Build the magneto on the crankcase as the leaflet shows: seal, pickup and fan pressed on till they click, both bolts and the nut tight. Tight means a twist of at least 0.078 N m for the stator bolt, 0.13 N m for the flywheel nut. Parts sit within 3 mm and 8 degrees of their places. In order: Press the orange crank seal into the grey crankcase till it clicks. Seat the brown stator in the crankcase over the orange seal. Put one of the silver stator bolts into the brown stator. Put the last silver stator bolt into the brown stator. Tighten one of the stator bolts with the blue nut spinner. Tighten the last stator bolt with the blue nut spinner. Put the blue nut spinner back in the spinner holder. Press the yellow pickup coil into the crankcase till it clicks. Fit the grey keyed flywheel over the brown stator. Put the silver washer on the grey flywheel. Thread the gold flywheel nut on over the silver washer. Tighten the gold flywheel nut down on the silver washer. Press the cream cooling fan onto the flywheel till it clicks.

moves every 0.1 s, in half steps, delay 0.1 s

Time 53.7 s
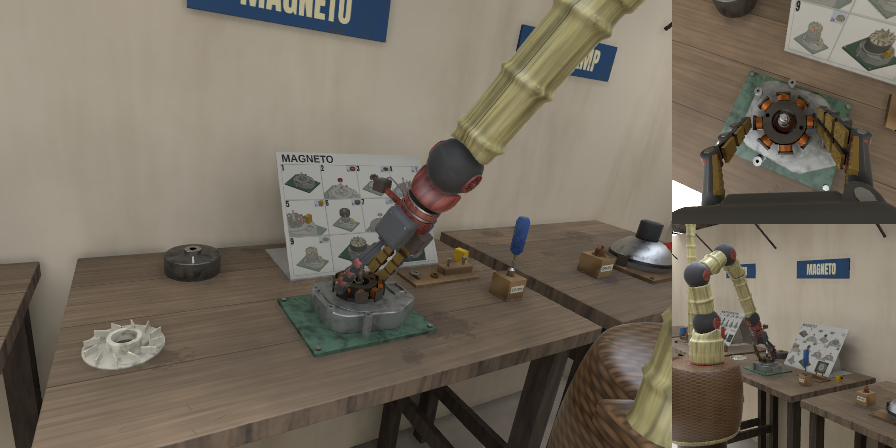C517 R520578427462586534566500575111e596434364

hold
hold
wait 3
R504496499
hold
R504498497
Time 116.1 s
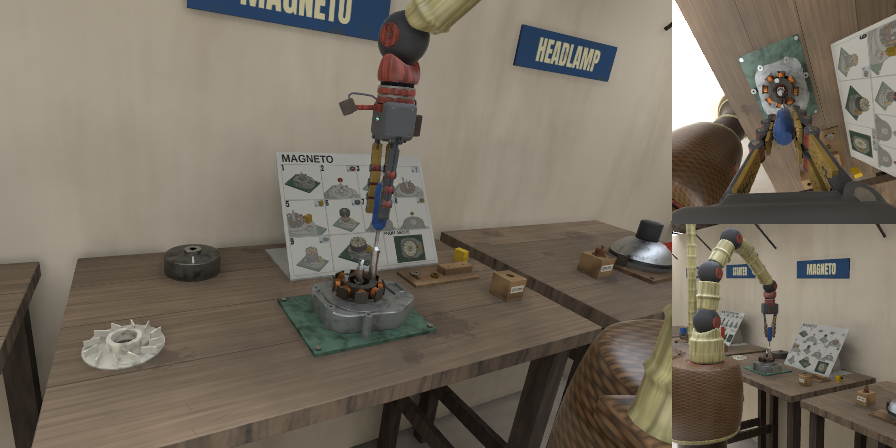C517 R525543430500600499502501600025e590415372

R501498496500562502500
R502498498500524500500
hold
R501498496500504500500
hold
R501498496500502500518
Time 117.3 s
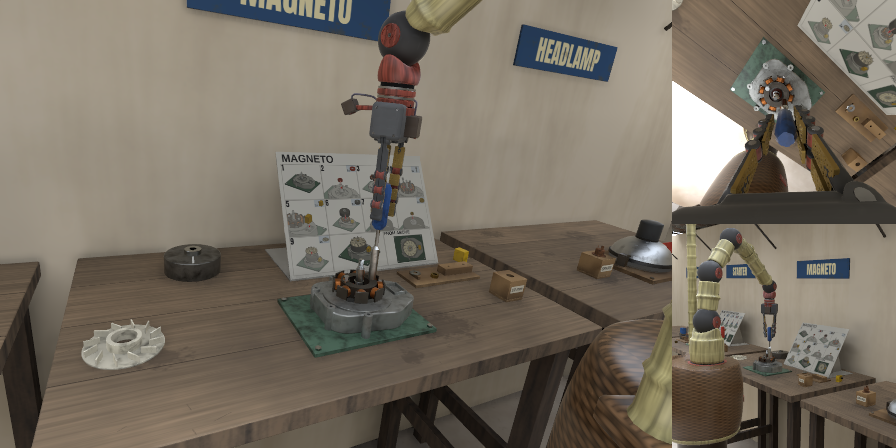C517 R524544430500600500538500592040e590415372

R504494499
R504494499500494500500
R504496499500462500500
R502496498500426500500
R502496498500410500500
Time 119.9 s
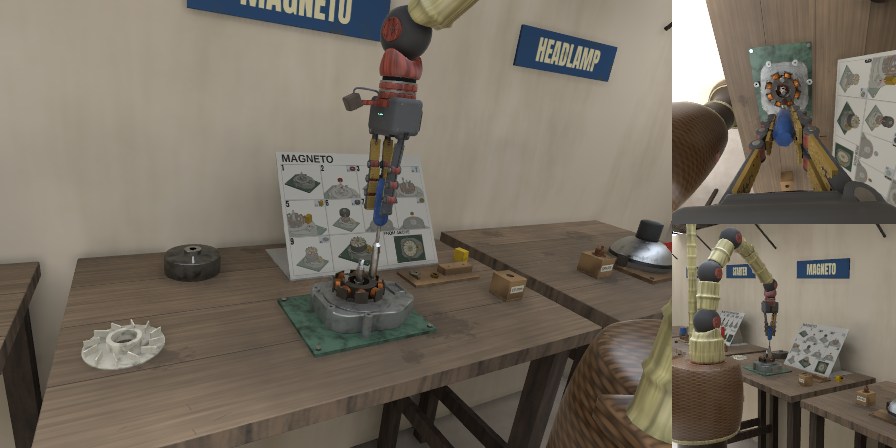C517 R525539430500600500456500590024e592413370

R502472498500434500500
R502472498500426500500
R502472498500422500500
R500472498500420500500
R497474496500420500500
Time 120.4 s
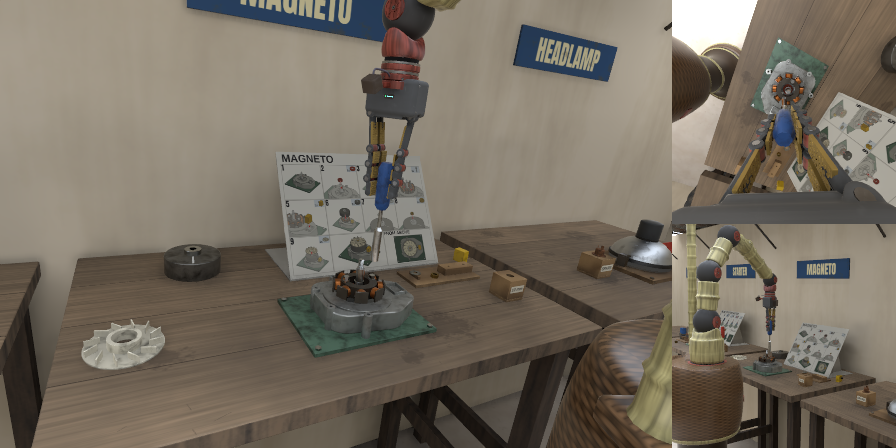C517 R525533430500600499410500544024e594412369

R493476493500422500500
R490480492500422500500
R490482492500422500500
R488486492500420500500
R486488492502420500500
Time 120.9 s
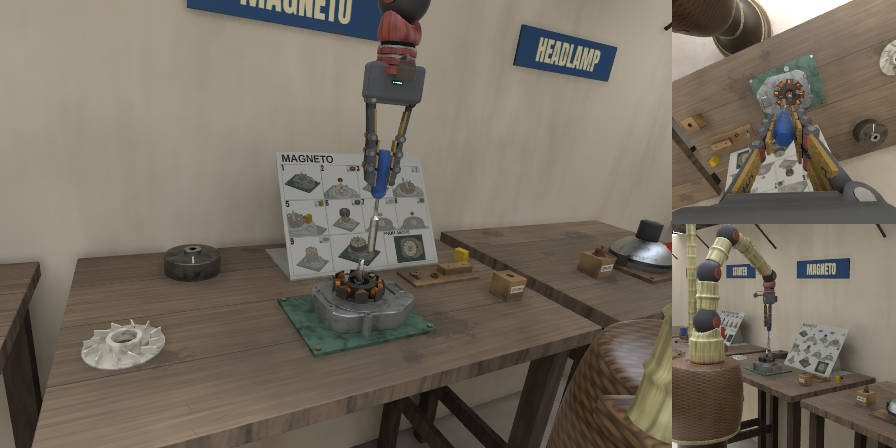C517 R522528429500600499404500472024e594412368

R486490490502422500500
R486490488500422500500
R486492488500422500500
R486496490500420500500
R484498491500420500500
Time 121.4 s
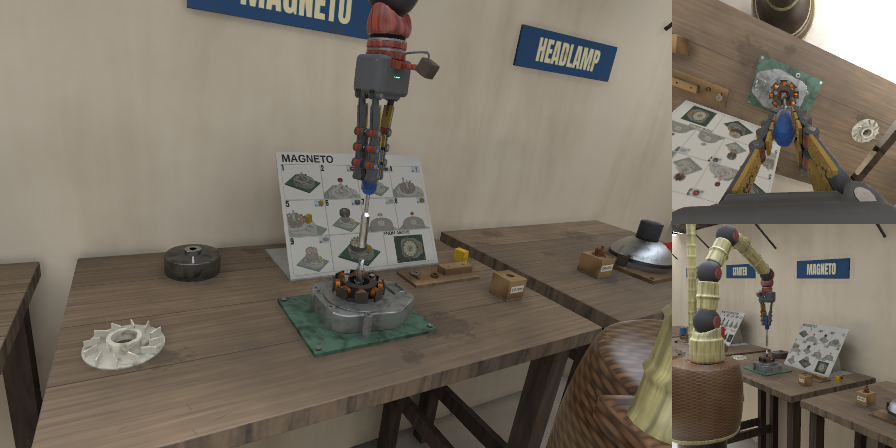C517 R518526427501600500442500418024e592412367

R484500491500422500500
R486504490500422500500
R490510492500420502500
R493512493500420502500
R495514495500422500500
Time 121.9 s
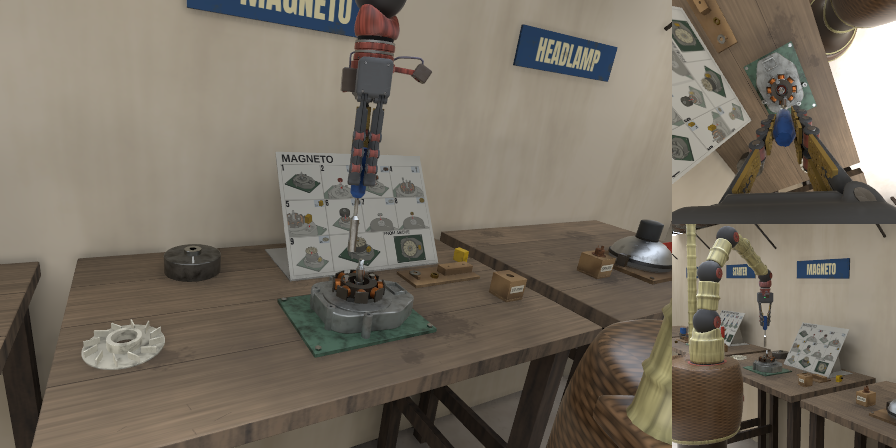C517 R513529425501600500521500402024e589413368

R497518496500422500500
R501520496502422500500
R503522495502422500500
R504522497500424500500
R502518500500438500500
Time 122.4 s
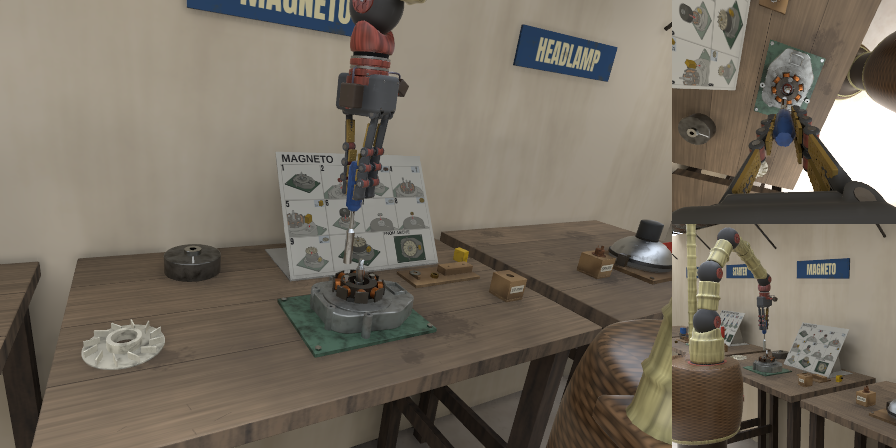C517 R512535424501600501581500442024e587415369

R502514500500456502500
R502506498500478502500
R504498497500494500500
hold
hold
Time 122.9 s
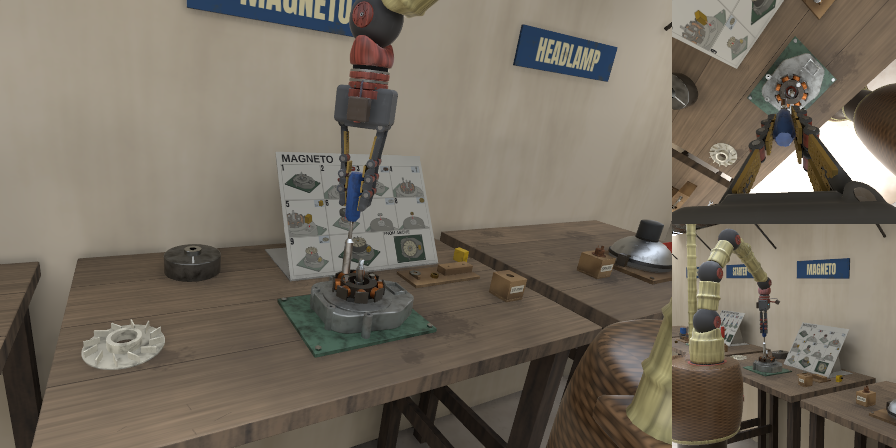C517 R512538424500600501594500466024e586416370

R504500497
R506504497
R506504497
R504502497
R502502498
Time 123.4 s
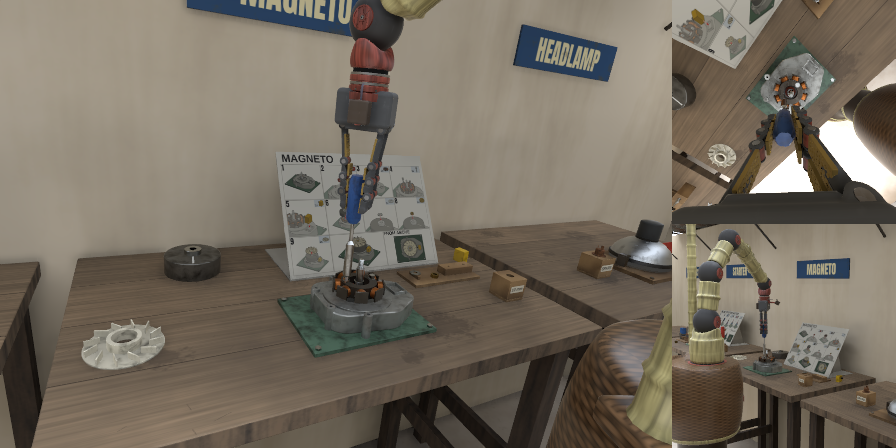C517 R513540424500600500594500466024e586416370

R502502498
R502502498
R504502497
hold
hold
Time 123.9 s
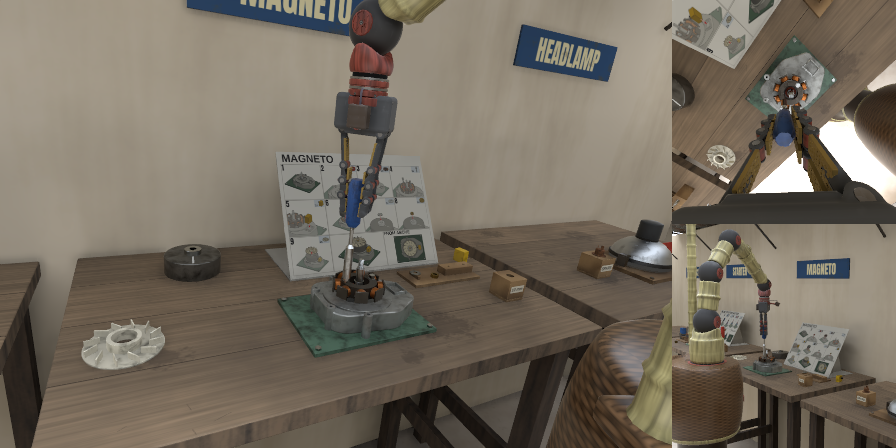C517 R513541424500600501594500466024e585416371

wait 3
R504496497
hold
hold
R504496497500544500500
R503496495500588500500
R503496495500606500500
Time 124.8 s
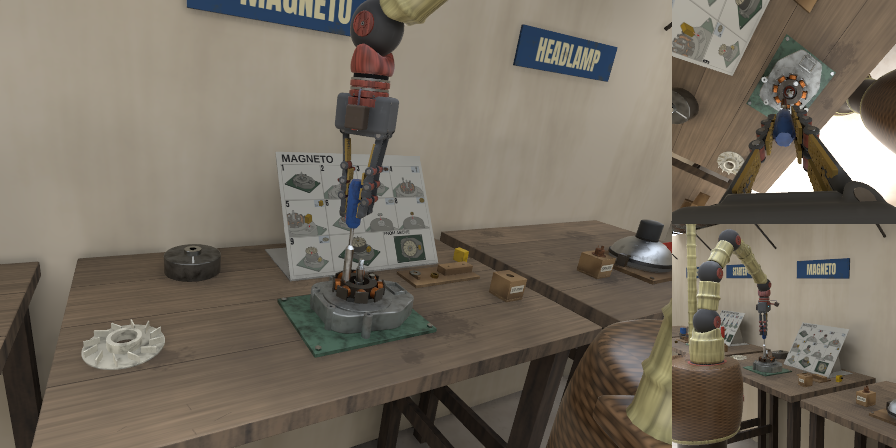C517 R513541424500600501578501438024e585416370

R504496497498606500500
R506498497498606500500
R505498495498608500500
R503498495498608500500
R503496495498606498500
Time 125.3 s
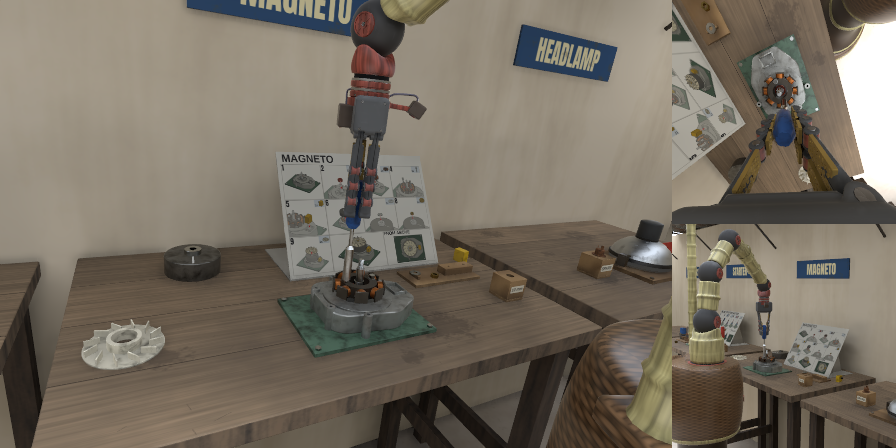C517 R513542424500600501499501400024e586416370

R503496495498606498500
R503496495498608500500
R503498495498608500500
R503498495498608500500
R501498496498608498500
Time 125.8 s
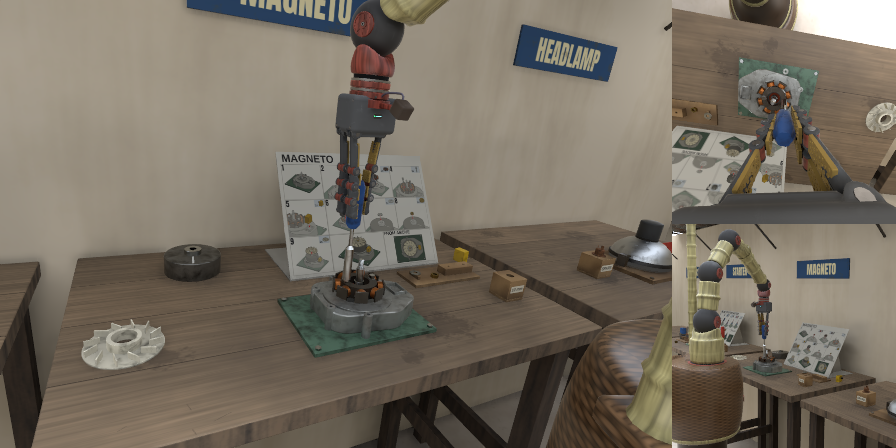C517 R513542423500600500410500456024e586416370

R501498496498608498500
R501498496498606500500
R501498496498606500500
R502496498498608500500
R502496498498608500500
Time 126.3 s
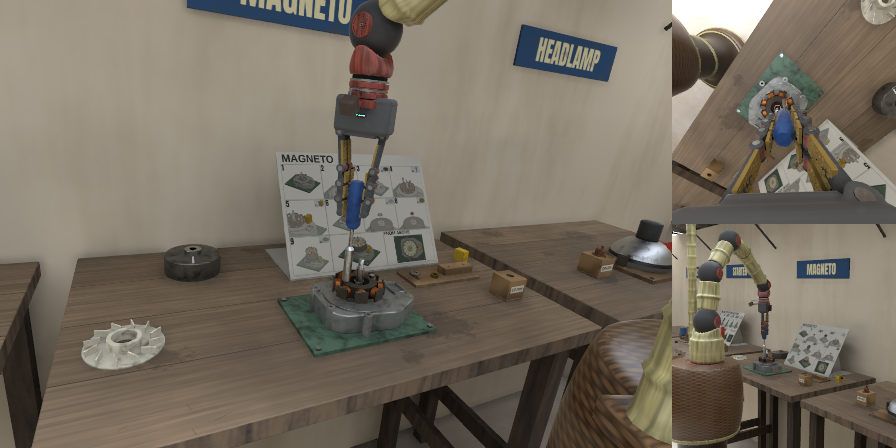C517 R512542423500600500410500544024e585416370

R502498498498608500500
R502498498498608500500
R502498498498606500500
R504496497498606500500
R504496497498608500500
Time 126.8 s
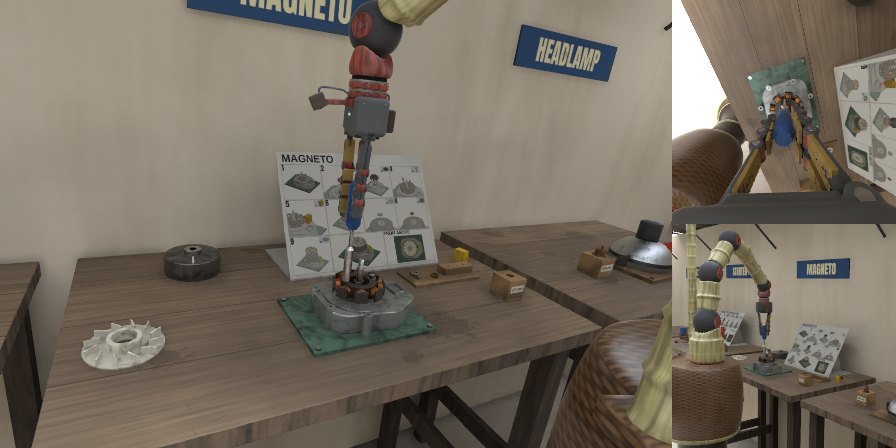C517 R512542424500600501499499600024e585417370

R504496497498600500500
R504496497498562500500
R502496498498522498500
R502496498498504498500
Re484498511
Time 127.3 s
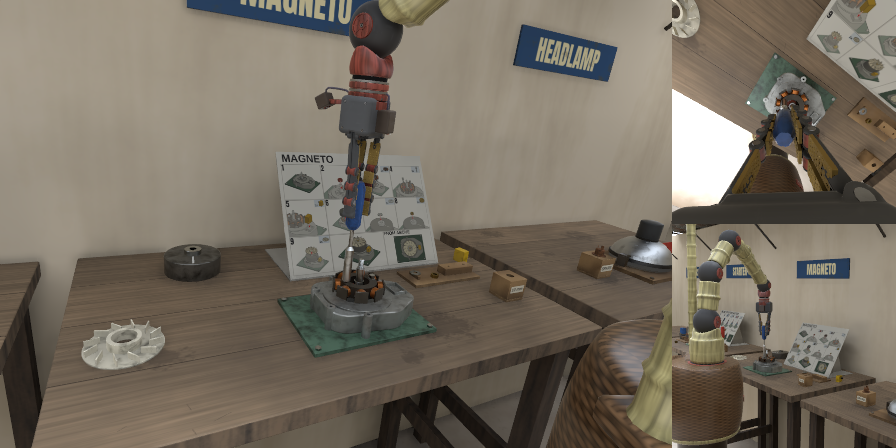C517 R512542424500600501546499589024e585417371

hold
R504496497
R504496497500500500519
hold
hold
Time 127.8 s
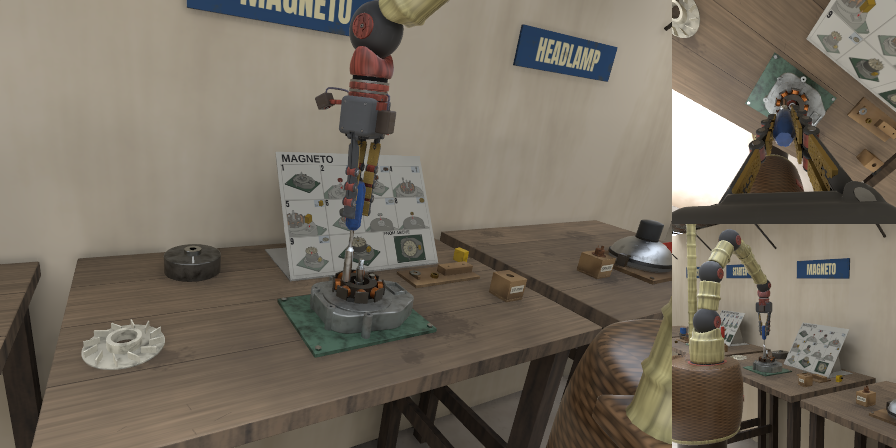C517 R512542424499600501546499589024e585416370

hold
hold
hold
hold
hold
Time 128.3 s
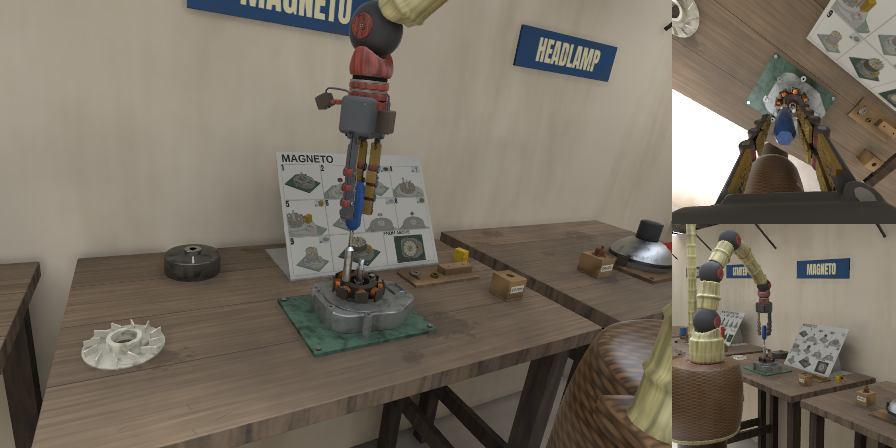C517 R512542424500600501546499589043e585416371

R502496498500492500500
R502496498500456500500
R504496497500416500500
R504496497500396500500
R504496499500394500500
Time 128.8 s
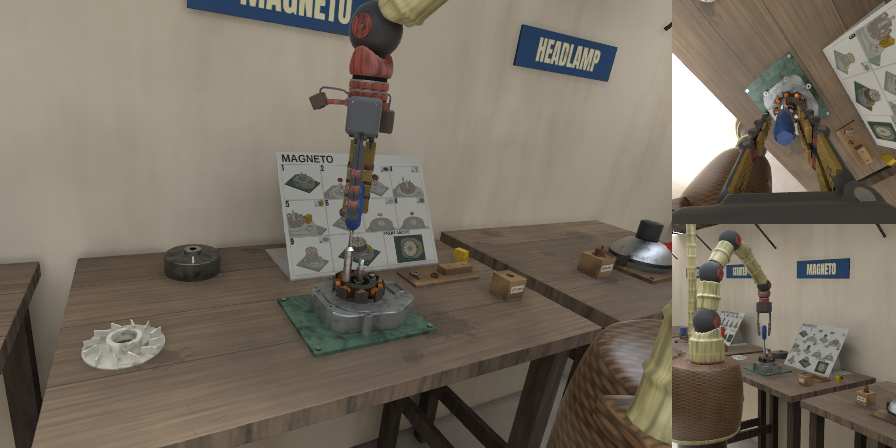C517 R512542424500600500495500600043e585416371

R502496500500394498500
R502498498500394498500
R502498498500392500500
R504496497500392500500
R504494499500394500500
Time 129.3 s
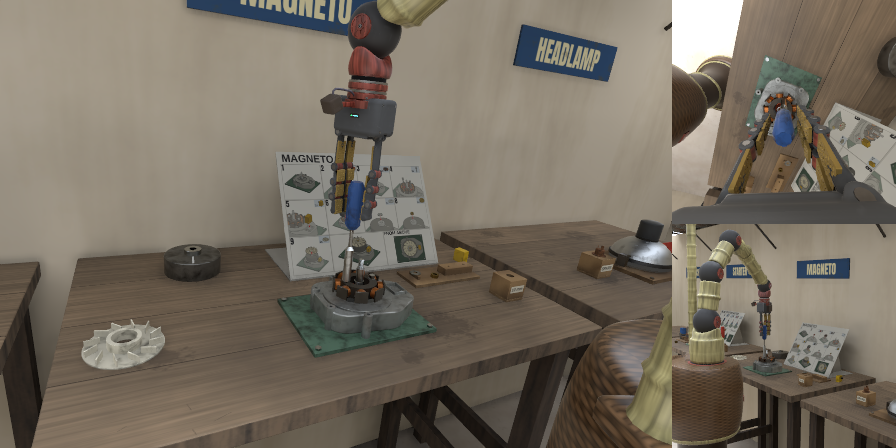C517 R512542424500600500413500549043e584416371

R504496499500394500500
R504498497500392500500
R502496498500392500500
R502496498500394500500
R502496498500394500500
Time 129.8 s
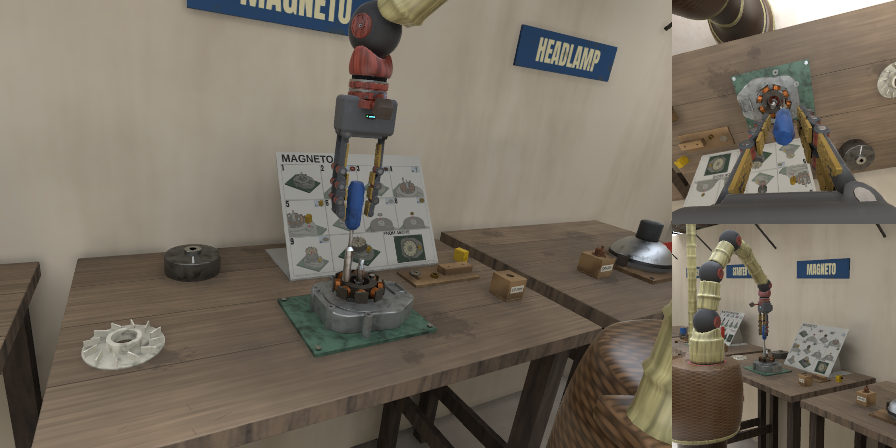C517 R512542424500600499408500462043e584416371

R502496498502394500500
R502496498502392500500
R504496497500392498500
R504496497500394498500
R502496498500394500500
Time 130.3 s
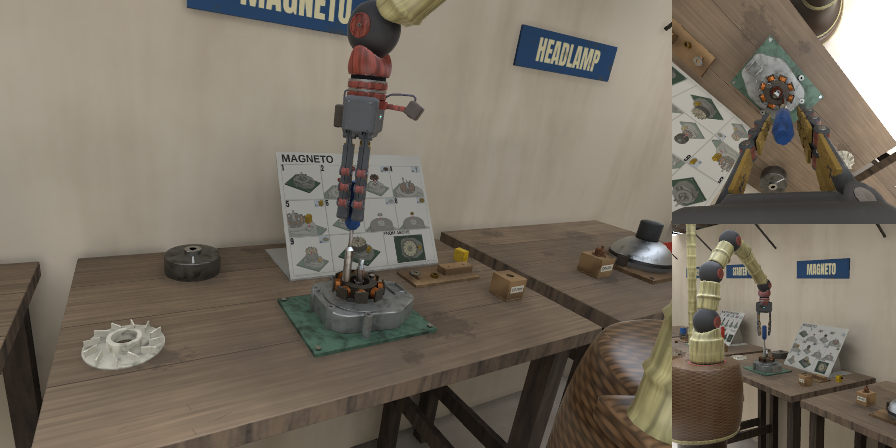C517 R512542424501600500493500400043e584417371

R502496498500394500500
R504496497500394500500
R504496497500392500500
R502496498500392500500
R502496498500394500470
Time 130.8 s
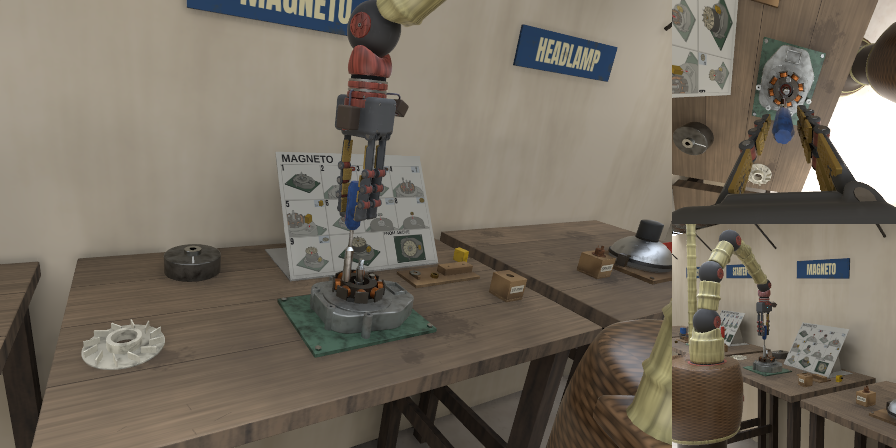C517 R512542424501600500581499441043e584417371

R504496497500394500500
R504496497500400500500
R504496497500438500500
R502496498500478500500
hold
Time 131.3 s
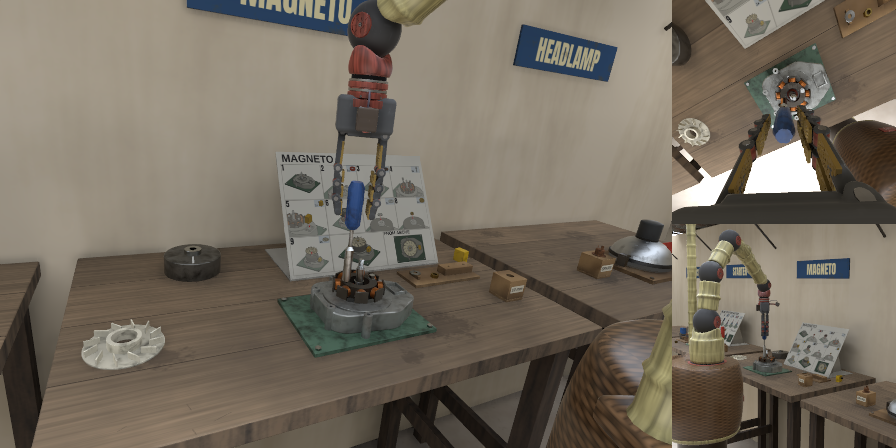C517 R512542424501600500600499505043e584416371

hold
hold
hold
hold
hold
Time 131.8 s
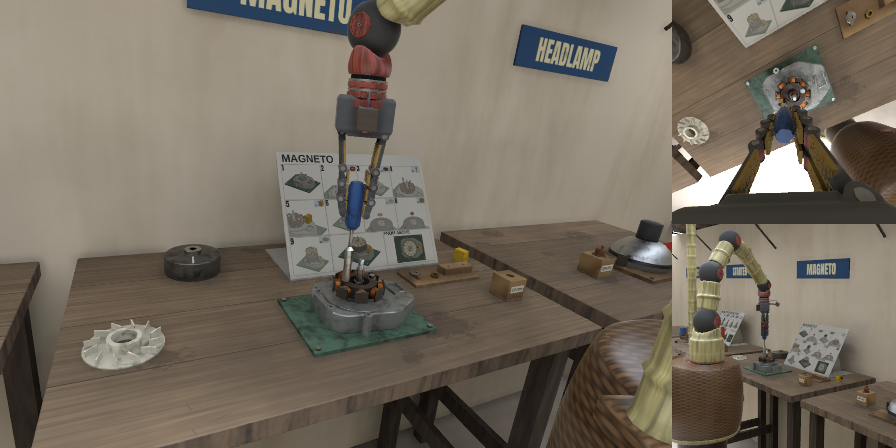C517 R512542424501600500600499505025e584416371

R504496497500544500500
R504496497500590500500
R504496499500606500500
R504496499500606500500
R504496497500606500500
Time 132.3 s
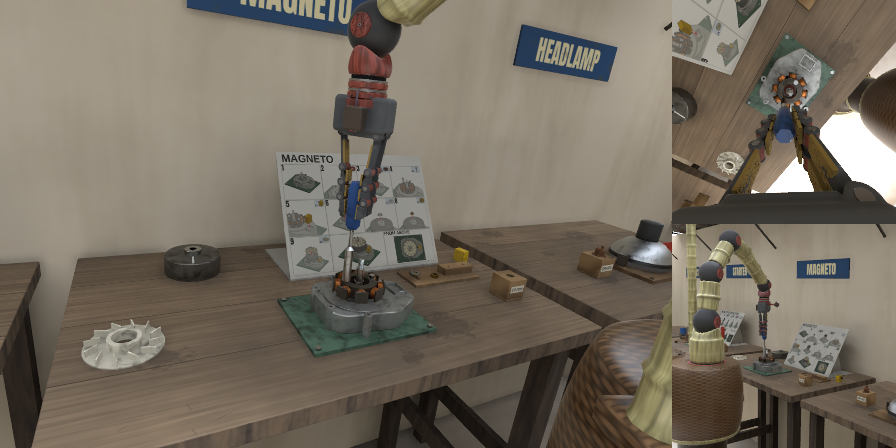C517 R512542424500600500578500437025e585416371

R504498497500606500500
R504498497500608500500
R504498499500608498500
R504498499500608498500
R504498497500606498500
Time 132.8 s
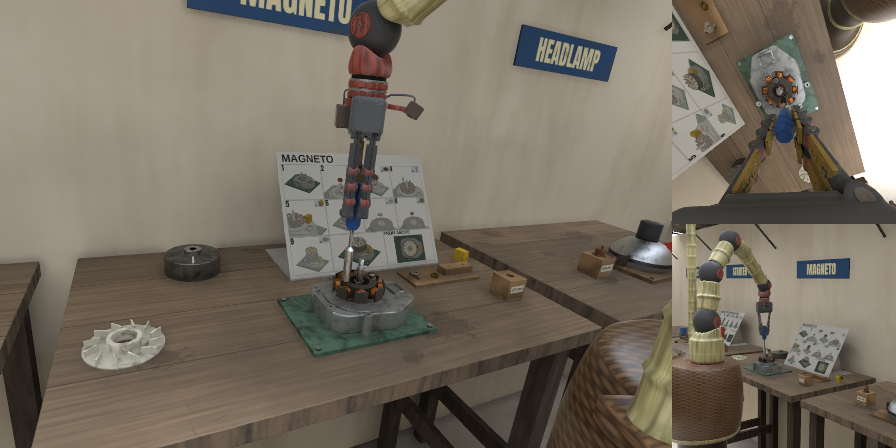C517 R512542424500600500488500401025e585417371

R506498497500606498500
R506498497500608500500
R506498497500608500500
R504498497498606498500
R504498497498606498500
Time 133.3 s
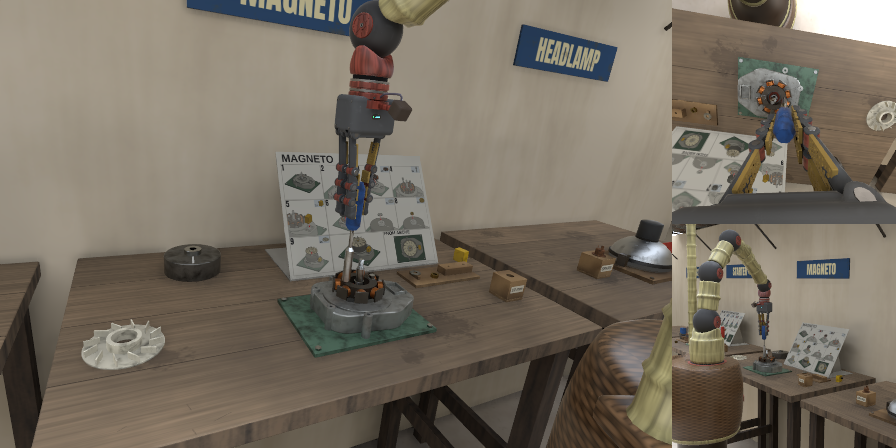C517 R512542424500600500410500457025e585417371

R503498495498608498500
R503498495500608498500
R503498495500606500500
R503498495498606500500
R504498497498608500500
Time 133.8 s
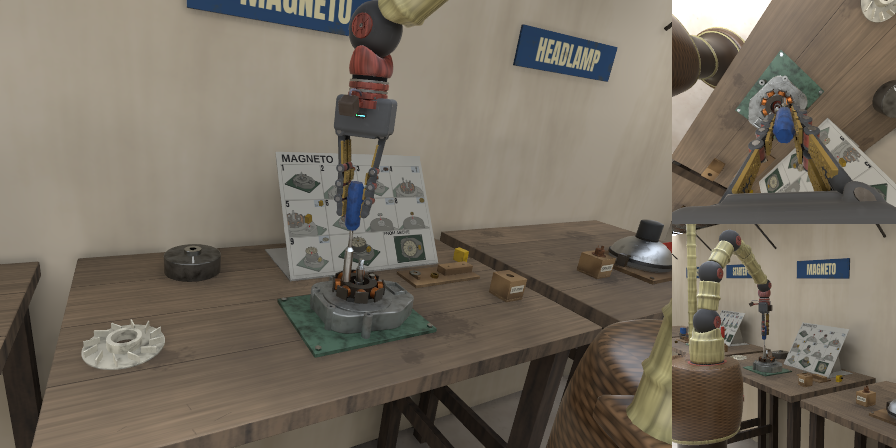C517 R513542424500600500415500553025e585417371

R503498495498608500500
R503498495498608500500
R501498496498606500500
R501498496498606500500
R501498496498608500500
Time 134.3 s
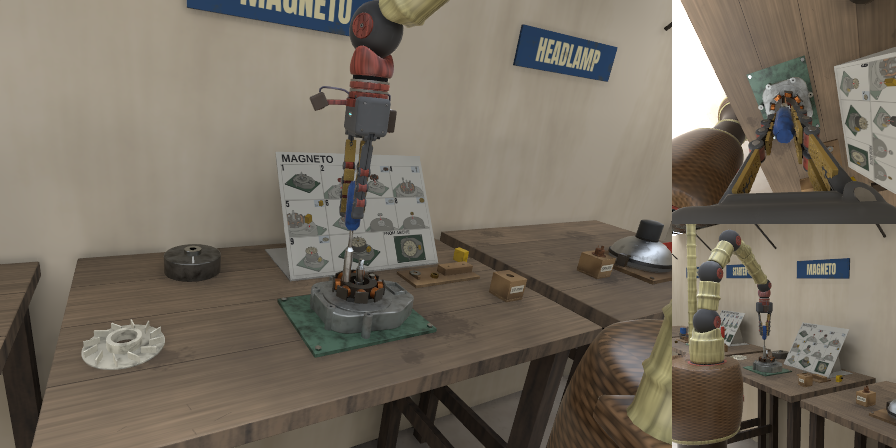C517 R513542424500600500500500600025e585417371

R501498496498600500500
R502498498498562500500
R502498498498522500500
hold
hold
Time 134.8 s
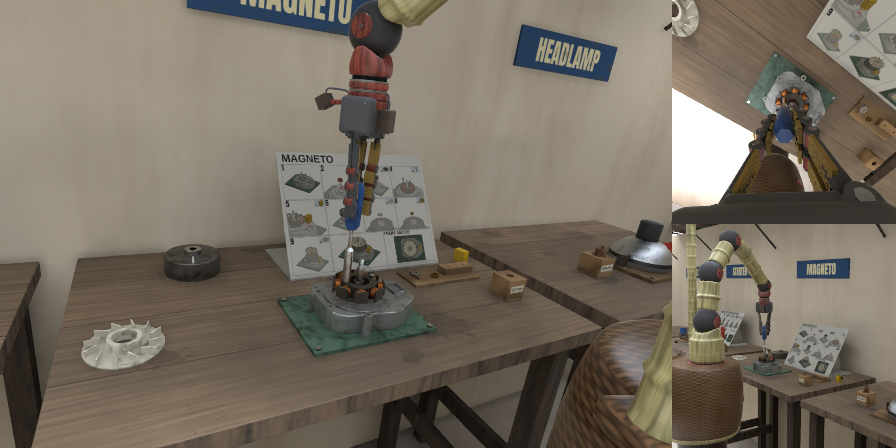C517 R513542424501600500546500589025e585417371

R504498497500500500518
hold
hold
R502498498498498500500
Re486498511
hold
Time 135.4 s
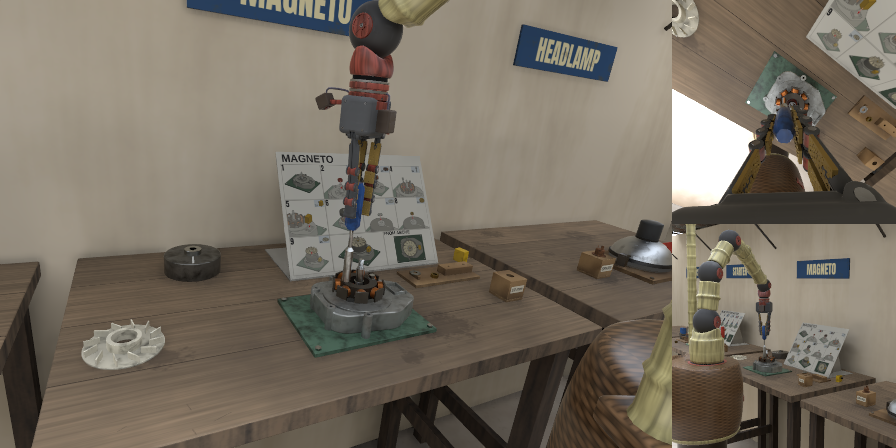C517 R513542424500600500546500589025e585416371

hold
hold
hold
hold
R502496500500492500500
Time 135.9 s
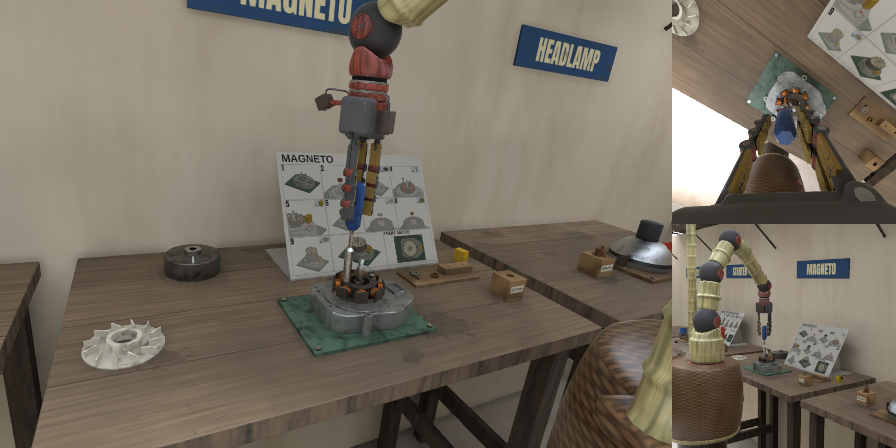C517 R513542424500600500546500589043e584416371

R502496500500456500500
R504496497500416500500
R504496497500396500500
R504496497500394500500
R502496500500394500500
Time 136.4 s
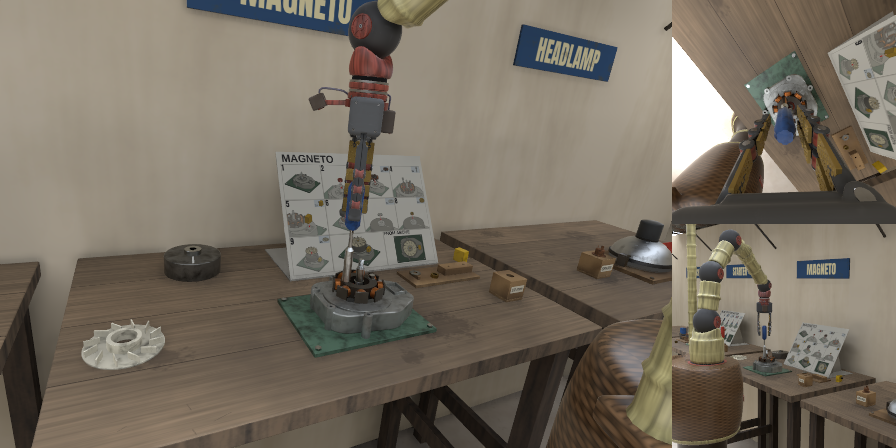C517 R513542424501600499485501599043e584416371

R502496500500392500500
R502496500500392500500
R504496497500394500500
R504496497500394500500
R502496498498392500500
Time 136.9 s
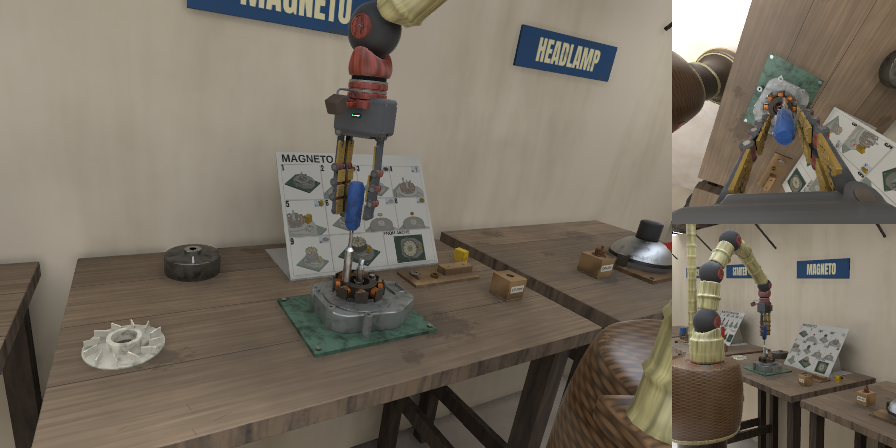C517 R513542424501600500409501540043e584416371

R502496498498392500500
R502498500500394500500
R502498500500394500500
R502496498500394500500
R502496498500394500500
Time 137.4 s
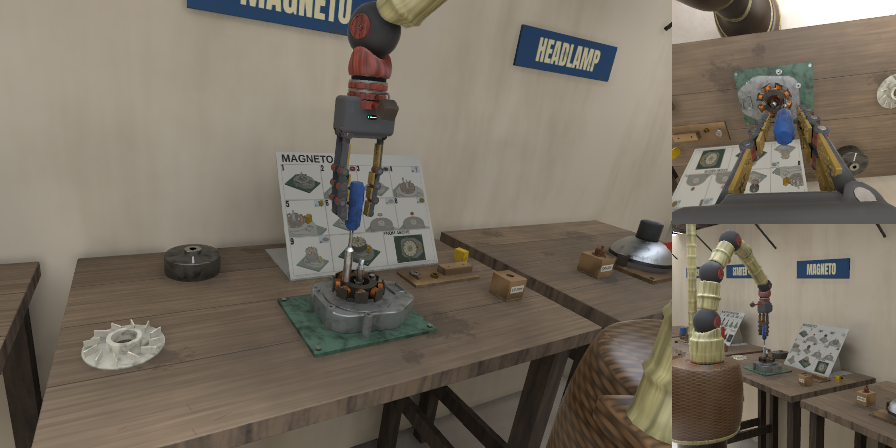C517 R513542424501600499412501453043e584417371

R502496498500392500500
R502496498500392500500
R502496498500394500500
R504496497500394500500
R504498497500392500500
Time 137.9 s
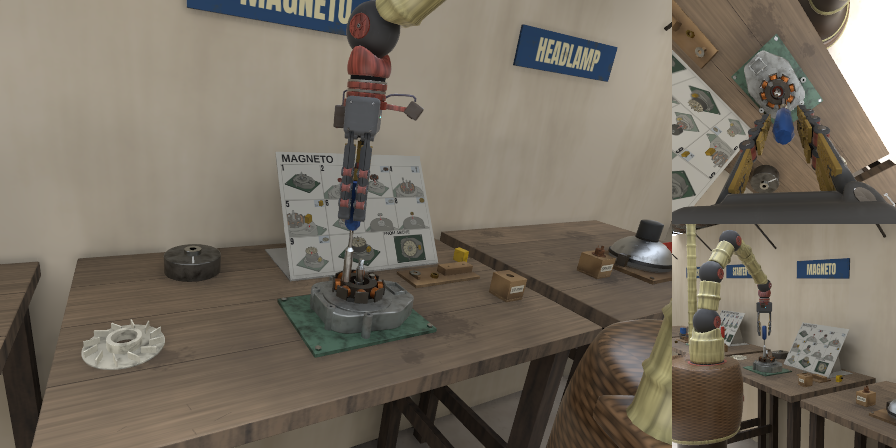C517 R512542424501600500503500400043e584417371

R504498497500392500500
R502496498500394500500
R502496498500394500500
R502496498500394500470
R503496495500392500500
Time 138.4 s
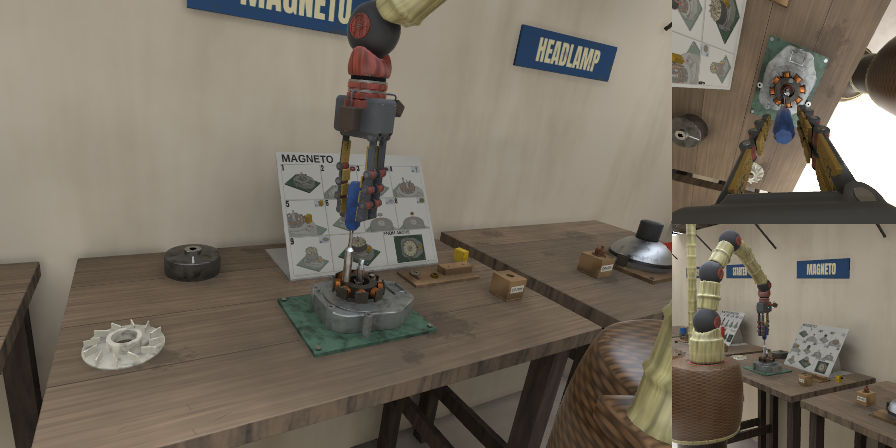C517 R512542424501600500586499449043e584417371

R504496497500400500500
R504496497500438500500
R502496498500478500500
hold
hold
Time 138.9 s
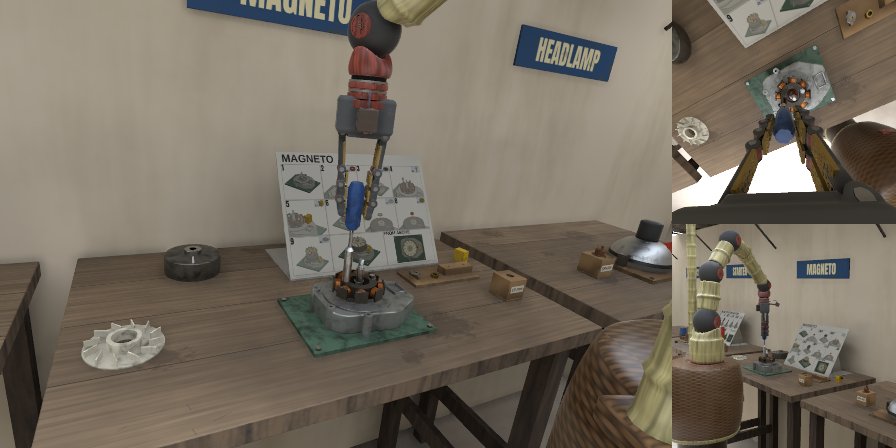C517 R512542424501600500600499505027e584417371

hold
R504496497500546500500
R504496499500590500500
R504496499500606500500
R504496499500606500500
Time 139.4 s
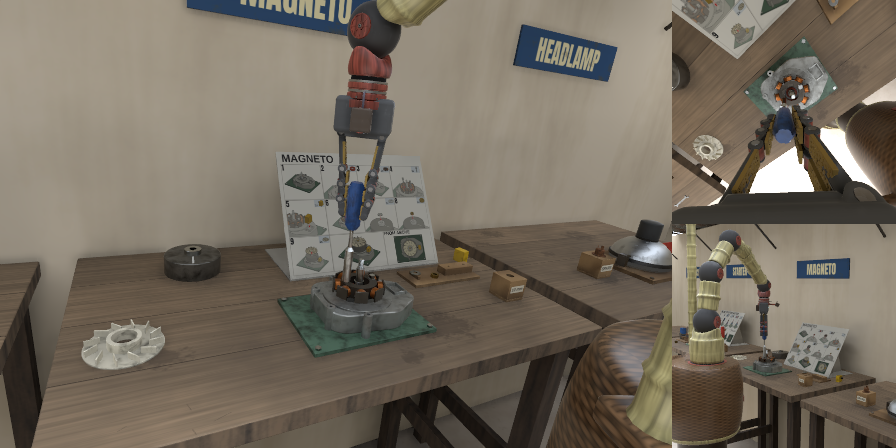C517 R512542424501600500596499472026e584417371

R504496497500606500500
R504496497500606500500
R504496497500608500500
R504496497500608498500
R504498497500608498500
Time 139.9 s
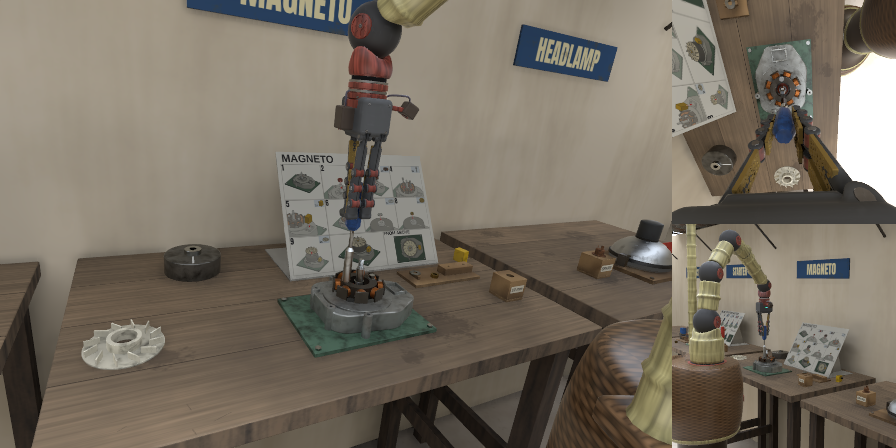C517 R512542424500600500518500402025e584417371

R504498497500606498500
R506498497500606500500
R506498497500608500500
R504498497498608498500
R504498497498606498500
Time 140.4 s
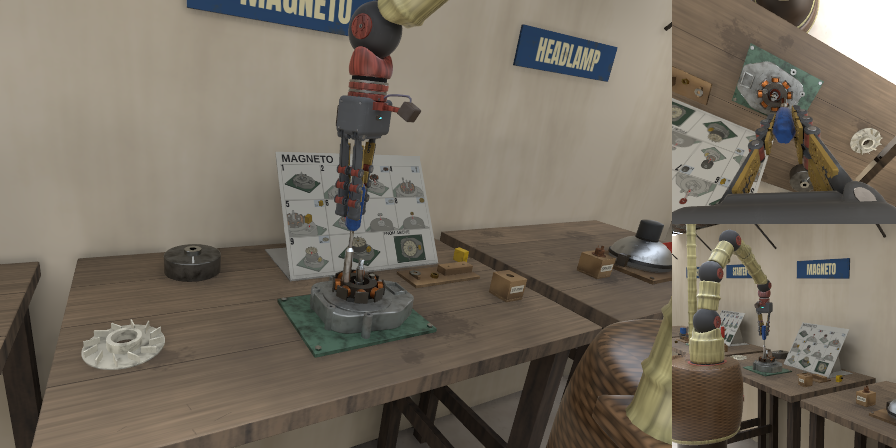C517 R512542424500600500434500425025e585417371

R504498497498606498500
R505498495500608500500
R505498495500608500500
R503498495498606500500
R504498497498606498500
